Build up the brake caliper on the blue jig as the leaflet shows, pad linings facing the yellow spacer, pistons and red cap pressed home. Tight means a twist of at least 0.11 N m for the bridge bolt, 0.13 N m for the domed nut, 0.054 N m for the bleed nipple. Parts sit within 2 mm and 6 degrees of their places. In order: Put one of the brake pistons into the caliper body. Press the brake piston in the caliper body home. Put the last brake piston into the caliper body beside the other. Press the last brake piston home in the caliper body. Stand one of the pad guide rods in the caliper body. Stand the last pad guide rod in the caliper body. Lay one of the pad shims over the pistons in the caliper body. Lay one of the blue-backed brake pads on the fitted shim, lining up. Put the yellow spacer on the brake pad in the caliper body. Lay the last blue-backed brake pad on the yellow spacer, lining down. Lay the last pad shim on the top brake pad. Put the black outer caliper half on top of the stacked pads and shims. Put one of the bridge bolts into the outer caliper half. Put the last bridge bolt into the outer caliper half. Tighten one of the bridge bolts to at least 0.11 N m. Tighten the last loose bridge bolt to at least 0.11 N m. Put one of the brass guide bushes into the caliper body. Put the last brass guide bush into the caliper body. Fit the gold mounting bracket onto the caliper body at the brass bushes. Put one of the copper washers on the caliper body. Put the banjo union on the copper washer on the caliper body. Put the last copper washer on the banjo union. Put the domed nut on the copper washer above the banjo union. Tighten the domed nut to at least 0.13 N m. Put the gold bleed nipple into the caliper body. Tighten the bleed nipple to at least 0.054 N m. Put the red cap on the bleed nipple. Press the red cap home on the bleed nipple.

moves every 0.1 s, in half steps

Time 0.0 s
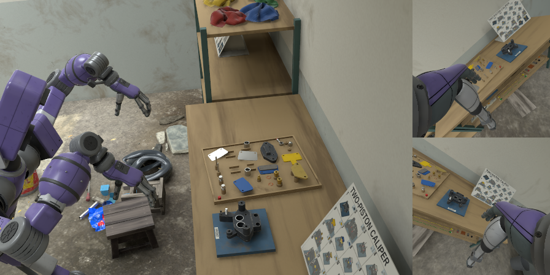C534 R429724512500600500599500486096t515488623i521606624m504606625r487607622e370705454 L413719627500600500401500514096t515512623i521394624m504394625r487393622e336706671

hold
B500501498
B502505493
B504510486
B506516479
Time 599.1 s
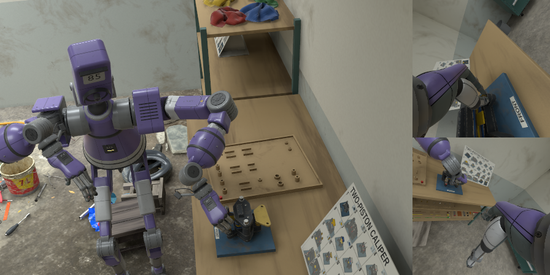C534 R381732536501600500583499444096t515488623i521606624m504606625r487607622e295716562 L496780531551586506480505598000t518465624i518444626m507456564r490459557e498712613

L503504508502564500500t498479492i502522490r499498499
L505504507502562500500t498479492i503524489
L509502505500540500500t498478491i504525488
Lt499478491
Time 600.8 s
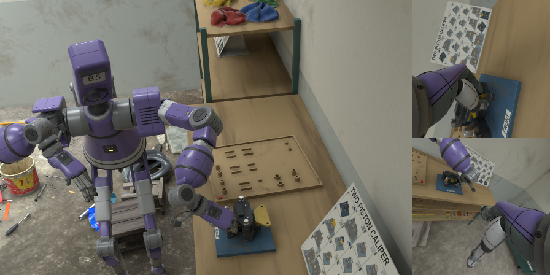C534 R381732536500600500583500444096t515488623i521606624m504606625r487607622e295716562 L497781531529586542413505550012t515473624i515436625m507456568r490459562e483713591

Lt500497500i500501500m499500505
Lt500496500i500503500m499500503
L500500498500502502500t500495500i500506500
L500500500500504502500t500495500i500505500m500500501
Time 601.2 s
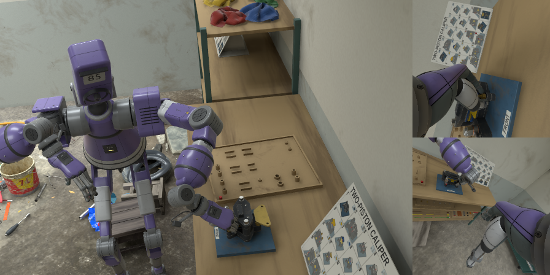C534 R381732536501600500583500444096t515488623i521606624m504606625r487607622e295716562 L497781531529586541413505550007t515469624i515438626m506457574r490459565e483713591

Lt500496500i501506500
L502500500500500500500t500496500
Lt500496499i501506498
Lt501491497i501510496m500500498r501500498
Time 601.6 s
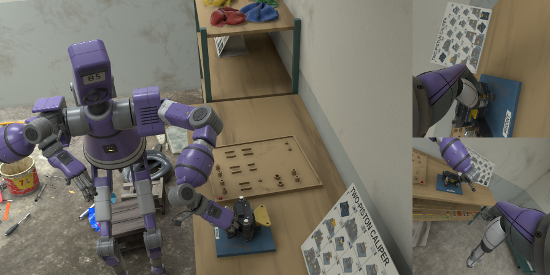C534 R381732536501600500583500444096t515488623i521606624m504606625r487607622e295716562 L497781531529587541414505550003t515467625i516442626m506457574r490459565e483712591

Lt501490496i501510496m500500497r500500497
L498500500500504500500t501487496i502512496
L498500500500524500500m500500497r500500497
L496500502500546500500m500500497r500500497
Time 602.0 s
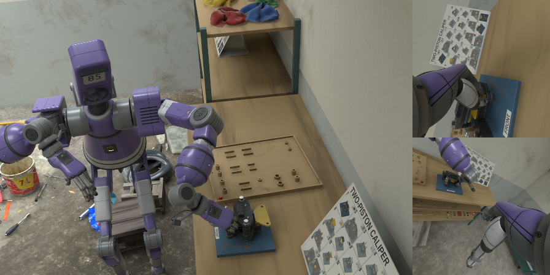C534 R381732536501600500583500444096t515488623i521606624m504606625r487607622e295716562 L497781531531586539417504556001t515466624i516443625m506456571r490459562e484712593

L496500504500556500500m500500497
L496500504500558500500t500486496i502515495m500500497r500499497
L498502504500558500500t499487496i502514495m500500497
L498502504500554502500t499485495i503516494m500500497r500499497e539508560
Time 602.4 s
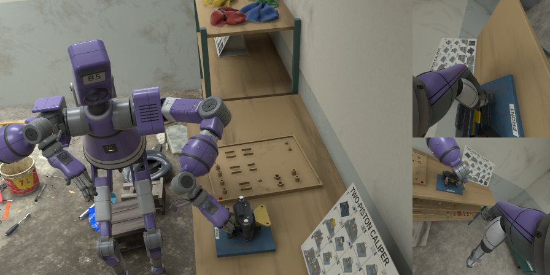C534 R381732536501600500583500444096t515488623i521606624m504606625r487607622e295716562 L496780531545586524446505584001t517465624i516444626m506456567r490458559e492710603

L501502506500536500500t499482494i503517493m500500497
Lt500480493i504519492m500500497r500499498
Lt499479492i504521491
Lt499478491i502522490m500499498
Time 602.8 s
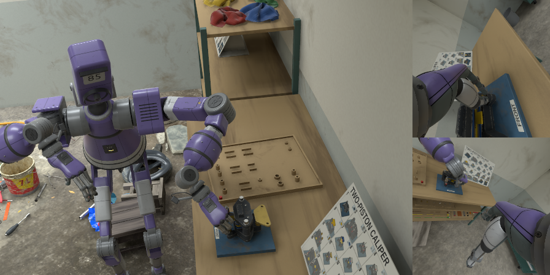C534 R381732536501600500583500444096t515488623i521606624m504606625r487607622e295716562 L496780531548586515461505592000t518462624i524447625m506456564r490457556e495711609

Lt498485494i496518491
L513506505502498500500t500498500i502503499m500500501
L513504505502496500500t501505501i506497501
L512506503502472500500t500505501i504495501
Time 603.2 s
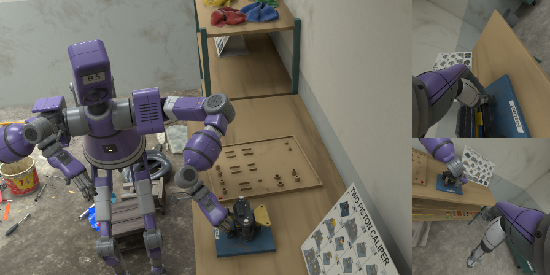C534 R381732536501600500583499444096t515488623i521606624m504606625r487607622e295716562 L495780530548586516461505592000t519461624i521449624m506456564r490457556e495711608

L512508499502442500500t499506501i503495501
L512508497502426500500t499504500i502494501
L512508499502426500500t498506500i500489502m500501503r500501503
L510506501500438500500t498503500i497485503m500501506r500502506
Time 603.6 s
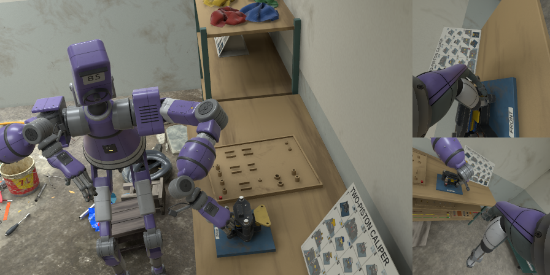C534 R381732536501600500583500444096t515488623i521606624m504606625r487607622e295716562 L496780530536587534426504567000t518468624i523449622m506456565r490457557e487711596

L508506503500454500500t498502500i492482503m500501507r500503507
L502504502500474500500t498500500i493492501m500500506r500501506
Lt498500500i496500500r500500504
Li499504500m500500502
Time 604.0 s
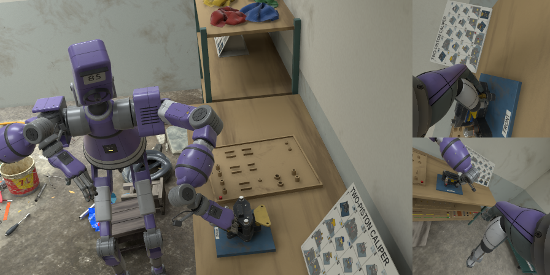C534 R381732536500600500583500444096t515488623i521606624m504606625r487607622e295716562 L497781531528587542413504549010t516470624i516433626m506457573r490460564e483712591

hold
L500500500500506500500m500500501r500500501
L498498500500534498500
L496498502500566498500e547490559
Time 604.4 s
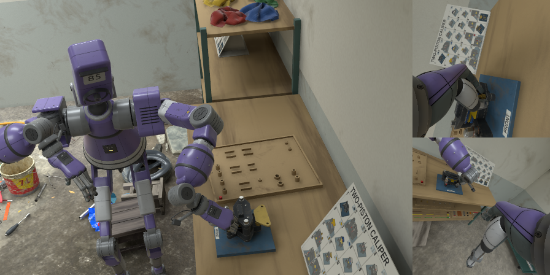C534 R381732536501600500583500444096t515488623i521606624m504606625r487607622e295716562 L497781530532586539418505557008t515470624i516437626m506457574r490459566e484711593

L495498507500584500500
L497500508500584502500
L497500506500570500500
L498500504500552500500
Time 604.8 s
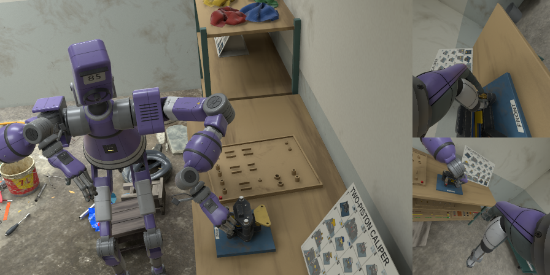C534 R382732536501600500583500444096t515488623i521606624m504606625r487607622e295716562 L497780531548586516461505592008t515470624i516437626m506457574r490459566e496711609

L498500502500528500500
hold
hold
L500502500500500502500
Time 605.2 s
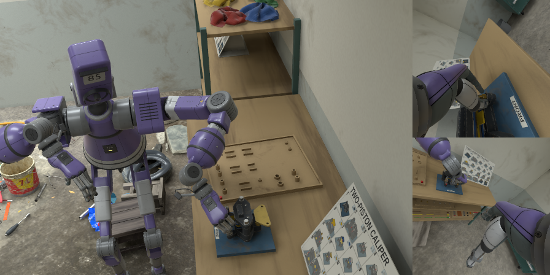C534 R381732536501600500583500444096t515488623i521606624m504606625r487607622e295716562 L496780531550586510473505596008t515470624i516437626m506457574r490459566e498711613

hold
L502500500
Lt500498500i500504500
L500500500500502500500t500496500i500506500
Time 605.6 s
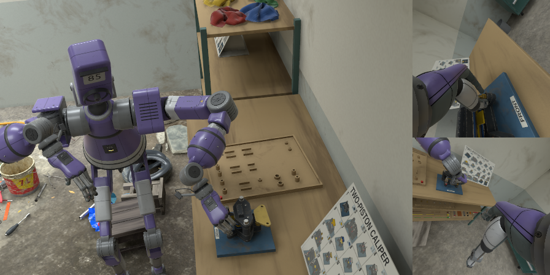C534 R381732536501600500583500444096t515488623i521606624m504606625r487607622e295716562 L497781531549586510474504596007t515469624i516438626m506457574r490459566e498712613

L500500500500504500500t500496500i500506500
Lt500496500i501506500
L500500500500500500500t500498500i501507500
Lt500497499i501506498
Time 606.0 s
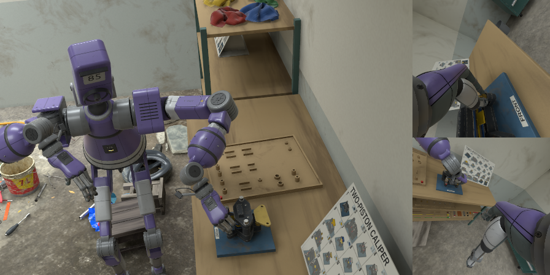C534 R381732536501600500583500444096t515488623i521606624m504606625r487607622e295716562 L497780531550586509475504597002t515467625i516443627m506457574r490459566e498712614

Lt501487496i502514494m500500498r500500498
Lt502478492i504521490m500500497r500500497
L500500500500502500500t503476490i505524488m500500497
L498500502500522500500t502483494i503517493m500500497r500500497
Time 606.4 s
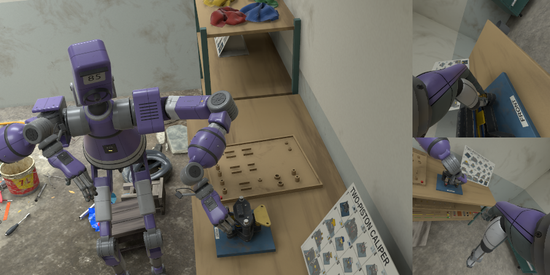C534 R381732536501600500583500444096t515488623i521606624m504606625r487607622e295716562 L497781531550586508477504597000t515466624i516445625m506457571r490459563e498712614

L498500504500546500500t501490497i502510496m500500497r500500497
L499500506500558500500m500500497
L501500506500554500500i502511496m500500497r500500497
L500500502500534500500t499491497m500500497
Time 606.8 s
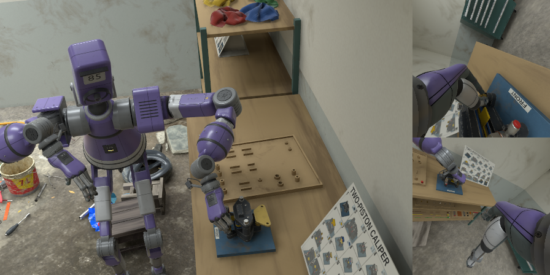C534 R381732536501600500583500444096t515488623i521606624m504606625r487607622e295716562 L497780531550586490513504599000t517465624i516443626m506457568r490459560e503715625

hold
L500500500500504500500m500500497r500499497
Lt498488496i503515494
Lt498486495i503517493m500499498
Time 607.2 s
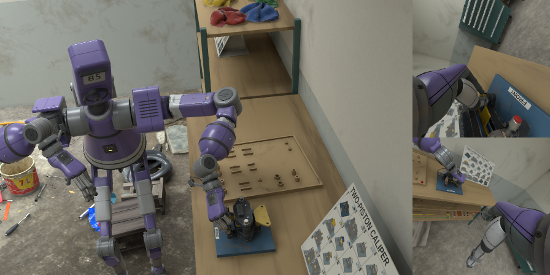C534 R381732536501600500583500444096t515488623i521606624m504606625r487607622e295716562 L497780531549586488517504599001t518465624i516443626m507456564r490458556e503715627

Lt498489497i502514495
Lt499496499i500505499m500500501r500500501
L500502500t500501500i500499500
L500502498500484500500t500502500i500499500
L500502496500464500500t500502500i500498500e490494463
L499502494500452500500t500503500i500498500
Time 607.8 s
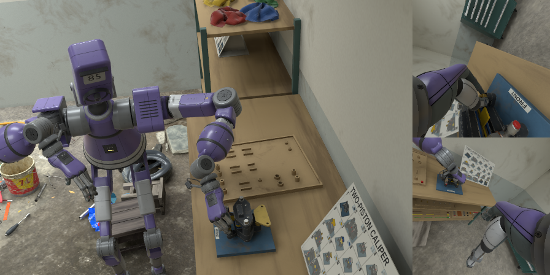C534 R381732536500600500583500444096t515488623i521606624m504606625r487607622e295716562 L497780531550586494505504600004t517467624i516441626m507456565r490458557e502715624

L499502494500450500500t500503500i499497500
L500500496500460500500t500503500
L500498498500470500500
L502500500500484500500i500498500m500500501r500501501
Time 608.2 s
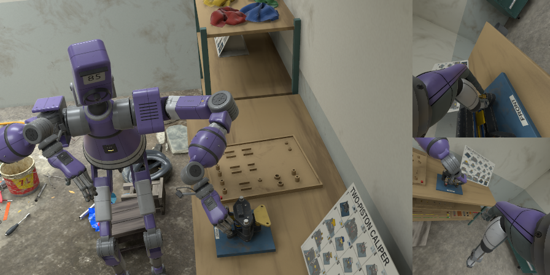C534 R381732536500600500583500444096t515488623i521606624m504606625r487607622e295716562 L496781531550586509476504597008t517471624i515439626m507456565r490458557e498712614

Lt499499500i500498499m500499503r500501504
L500500500m500500504r500501506
Lm500500504r500501506
Lt499499500m500499503r500500505
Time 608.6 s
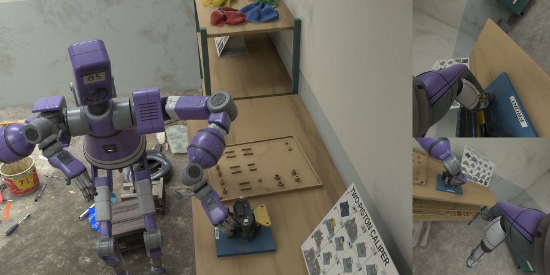C534 R381732536501600500583500444096t515488623i521606624m504606625r487607622e295716562 L497781531549586510473504596008t516470624i515437625m507456569r490460563e498712613

Lm500500502
L500488500t499501500i500499500m499500502
L500468500m499500502
L500442500m500500502
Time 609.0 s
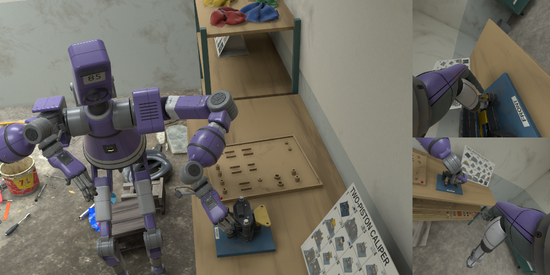C534 R381732536501600500583500444096t515488623i521606624m504606625r487607622e295716562 L497778531549586510474504596009t515470624i515436625m506456572r490460566e498711614

L500422502500502500500m500500502
L500424514500510500500
L497444530500524502500
L498474549500538504500
